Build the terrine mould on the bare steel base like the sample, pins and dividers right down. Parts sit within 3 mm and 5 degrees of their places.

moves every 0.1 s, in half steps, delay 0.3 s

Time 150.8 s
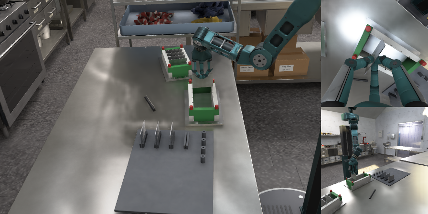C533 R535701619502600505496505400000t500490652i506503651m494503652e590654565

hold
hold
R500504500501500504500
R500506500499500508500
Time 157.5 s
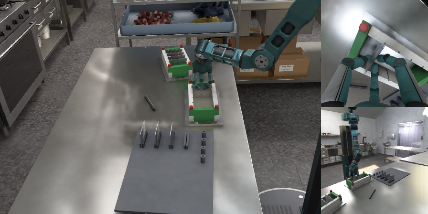C533 R535716619498600504496504400014t500484653i513508652m486508652e591655565

R490444480500490500500m494503500
R482444460501478498500
R475456445501470496500
R470472434502466494500
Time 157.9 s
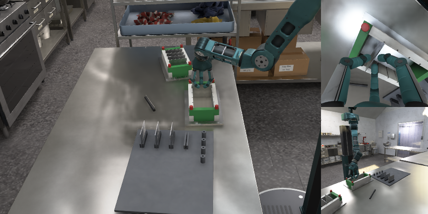C533 R535712619498600504496504400023t500479653i517510653m483510653e591655564

R467482431500464494500i500500499
R467488431499464496500
R469492432501462496500
R469494432501462496500
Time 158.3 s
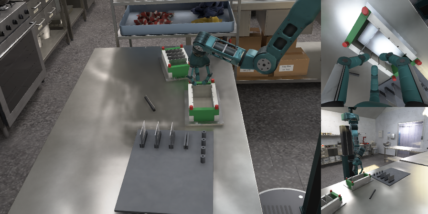C533 R530703609500600505516505401029t500477653i520512653m480512652e592656560

R469494432501464496500
R469496432501464496500
R469500432501464496500
R467502431503464497500
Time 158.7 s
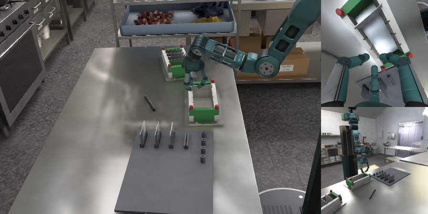C533 R523701594502600507542505409029t500477653i520511652m480512652e591657555

R467502431503464497500
R469502432503464497500
R471504433503464497500
R469506432503464499500
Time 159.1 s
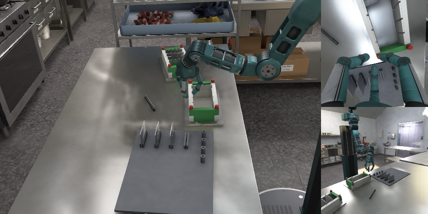C533 R516700580503600509565505424029t500477653i520511652m480512652e590657550

R469508432503464499500
R467510431503464499500
R469512432503464499500
R469516432504464499500
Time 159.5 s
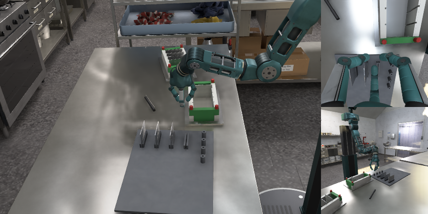C533 R510701565502599513583505444029t500477653i520511652m480512652e588656546

R470518434504464499500
R472520440503468499500
R480522455502476501500
R487522470502484501500
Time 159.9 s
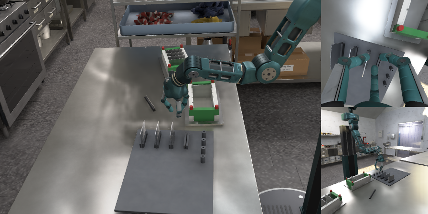C533 R503704551500599516595506468029t500477653i520511652m480512652e585655541

R495518485500492500500
R498510495
R499506502
hold
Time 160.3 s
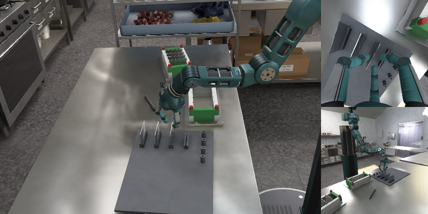C533 R498708541497598518599505486029t500477653i520511652m480512652e583653538

hold
hold
R502518501
R504534501
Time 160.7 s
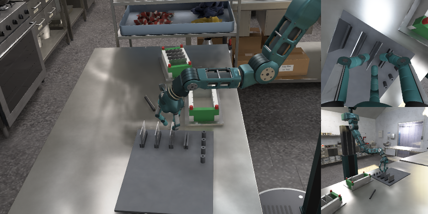C533 R498710540497598518599505487029t500477653i520511652m480512652e582653538

R504536501
R500528500
R500516500
R500506500
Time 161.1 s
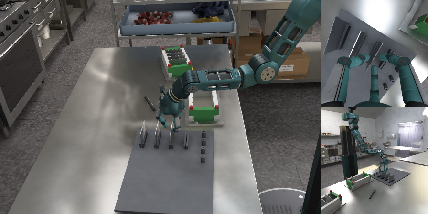C533 R498714540497598518599505487029t500477653i520511652m480512652e582653538

hold
Rt500503500i498499500m502499500
Rt500506500i496498500m504498500
hold
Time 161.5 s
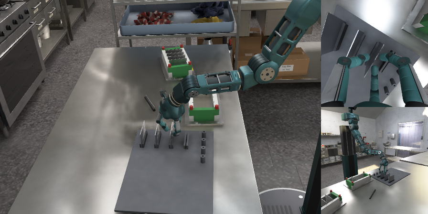C533 R498718541497598518599505487029t500477653i520511652m480512652e582653538

Rt500506500i496498500m504498500
Rt500505500i496498500m504498500
Rt500505500i496498500m504498500
Rt500506500i496498500m504498500
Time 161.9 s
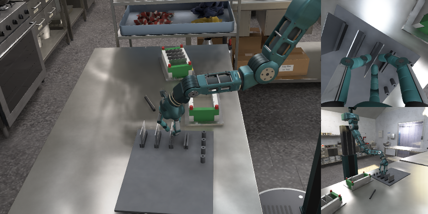C533 R498718541497598518599505487021t500483653i517510652m483510652e582653538

Rt500506500i496498500m504497500
Rt500506500i496498500m504497500
Rt500501499i498499500m505497500
Rt500500499i501500500m505497500
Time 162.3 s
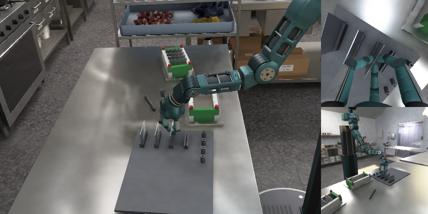C533 R498718541497598518599505487010t500489653i512507652m487507653e582653538

Rm506496499
Rt500503499i498499499m503498498
Rt500508497i492495496m508495495
Rt500513494i486492492m513492491
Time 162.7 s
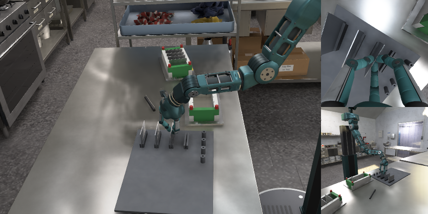C533 R498717541497598518599505487006t500489653i511507653m491505654e582653538

Rt500515491i484491490m517490488
hold
Rt500515492
R500496500i488493492m515492490
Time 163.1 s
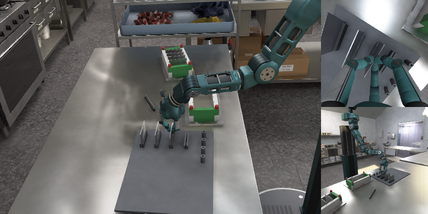C533 R498718541497598518599505487000t500490653i507504650m494504652e582653538

R500484500
R500470500
R500452500
R500438500
R500430500
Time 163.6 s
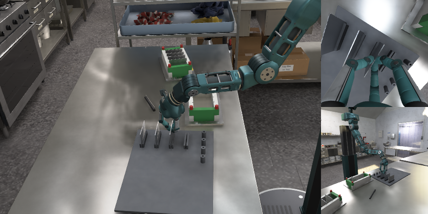C533 R498716541497598518599506487000t500490653i506504650m494503652e582653538

R501430498
R500444500
R500462500
R500480500
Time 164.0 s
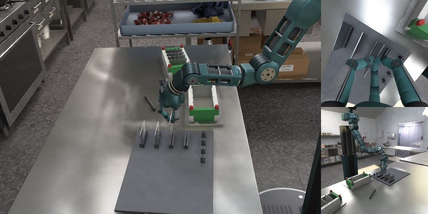C533 R498703541497598518599506487000t500490653i506504650m494503651e583653538

hold
hold
hold
R505488510500506500500
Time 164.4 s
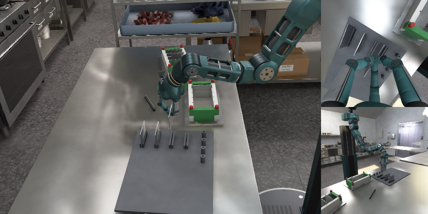C533 R498696540497598518599506487000t500490653i506504650m494503651e582653538

R512478525500516500500
R522476541500526500500
R528480554500532500500
R531482562500536500500
R533486562501538498500
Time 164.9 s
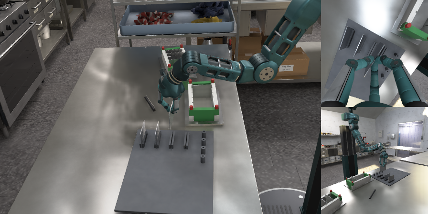C533 R499694543498598518598506482000t500490653i506504650m494503651e582653538

R533490562503540499500
R531492562502540501500
R531494562502538501500
R533494562501538498500
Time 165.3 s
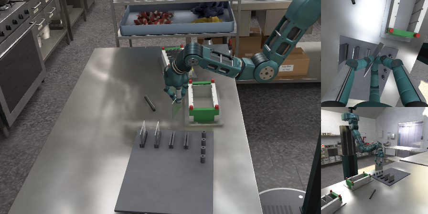C533 R506690555502598518591505458000t500490653i506504650m494503651e583654542

R533496562501538498500
R533498562500538500500
R533500562502538501500
R533500562503538499500
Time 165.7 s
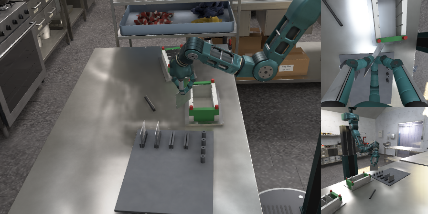C533 R513689568507598517575506434000t500490653i506504650m494503651e584655545

R532502560501538498500
R531504562500538500500
R531506562500538500500
R533508562501538498500
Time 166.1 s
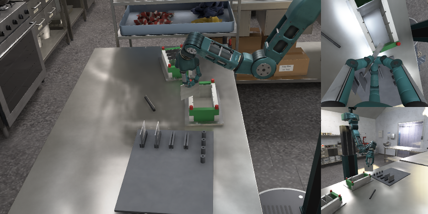C533 R520689581512598514553506416000t500490653i506504650m494503651e585655550

R533510564503538499500
R531512562503538499500
R532518560500536500500
R528526554500532500500
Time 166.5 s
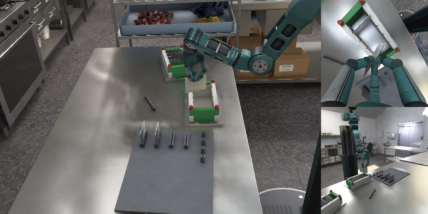C533 R527690594516598510528505404000t500490653i506504650m494503651e584654555

R518534534500522500500
R508536513502510501500
R503526503
R501514498
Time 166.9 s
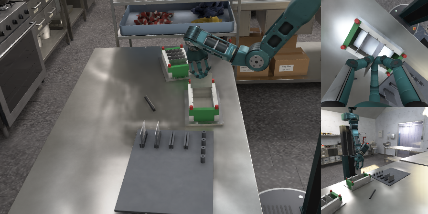C533 R534694607518598506501506400000t500490653i506504650m494503651e583652561

R498504499
R500502500
hold
hold
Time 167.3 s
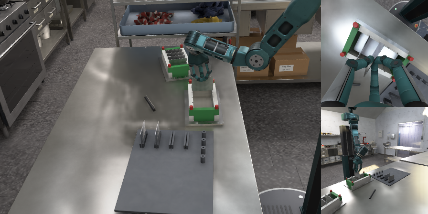C533 R535700609518598506497506400000t500490653i506504650m494503651e584652562

hold
hold
R501504498501500503500
R501508498
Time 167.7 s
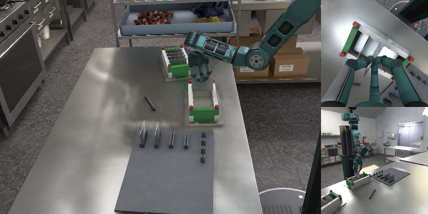C533 R535700609518598506497506400000t500490653i506504650m494503651e584653562

R500506500501500503500
hold
hold
hold
hold
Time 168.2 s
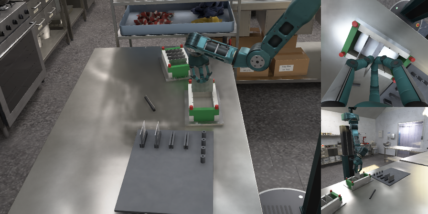C533 R535701609516598506497507400000t500490653i506504650m494503651e585653561

R500502500
R500504500
R500504500
R500504500
R501502498
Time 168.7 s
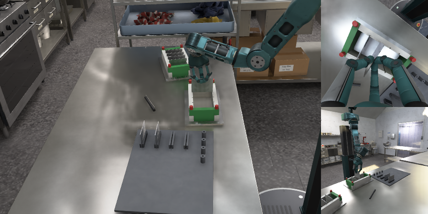C533 R535702609516598506497507400000t500490653i506504650m494503651e585653561

R501502498
R499500502
R501502503
R500502500
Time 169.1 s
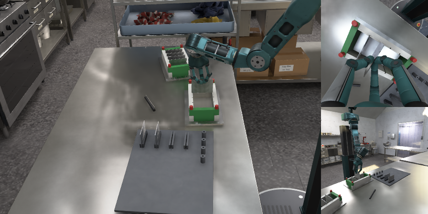C533 R535703609516598506497507400000t500490653i506504650m494503651e585653561

R501506498
R500506500
R500506500
hold
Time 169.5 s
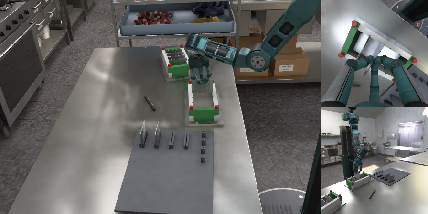C533 R535703609516598506497507400000t500490653i506504650m494503651e585653561

hold
hold
R500512500
R500528500
R501536498
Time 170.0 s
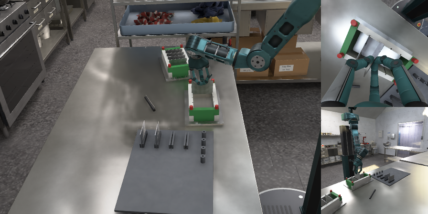C533 R535704609516598506497507400000t500490653i506504650m494503651e585653561

R500536500
R500534500
R500530500
R500522500
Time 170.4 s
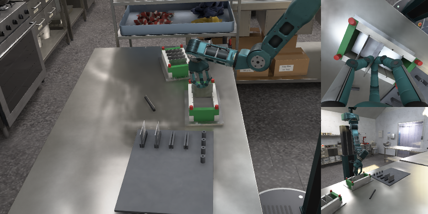C533 R535709609516598506497507400000t500490653i506504650m494503651e585653561

R500512500
R500504500
hold
hold
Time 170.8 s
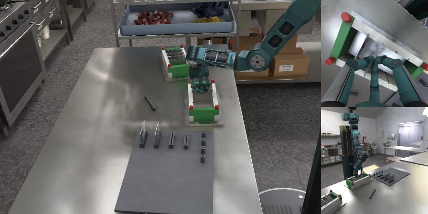C533 R535716609516598506497507400000t500490653i506504650m494503651e585653561

R500502500t500508496i494496496m507496495
Rt500501500i499500500m501500500
Rt500499500i501500500m499500500
Rt500499500i501501500m499501500
Rt500498499i502501500m498501500
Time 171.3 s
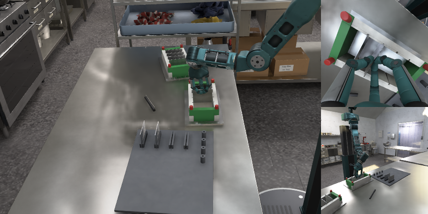C533 R535716609516598507497507400000t500490653i506504650m494504651e585653561

Rt500498499i502501500m498501500
Rt500495499i507504501m494503500
hold
Rt500498500
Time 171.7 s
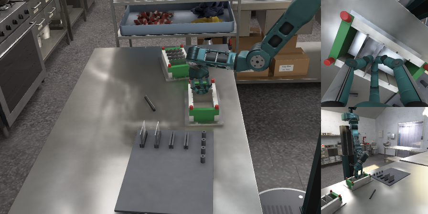C533 R535716609516598506497507400004t500487654i508505651m492505652e585653561

Ri501501501m498501501
hold
hold
hold
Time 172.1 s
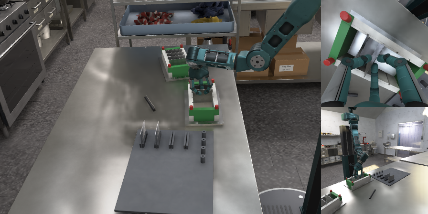C533 R535717609516598506497507400015t500483653i514508651m487507652e585653561

hold
hold
hold
R500480500t500495500i504502501m496503500
